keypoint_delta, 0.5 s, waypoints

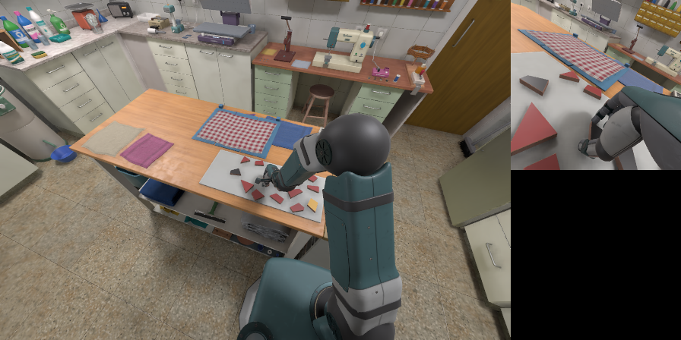R 42 710 474, -31 95 7, 13 -3 99, 19, tips 16 24 125, 15 71 126, 6 43 74. Base. Head 19 53. Camera 733, 0 80 60, 100 0 0

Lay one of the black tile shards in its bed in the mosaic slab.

R456494494613512494569512497t498498500i500500500m500500500 B500500500
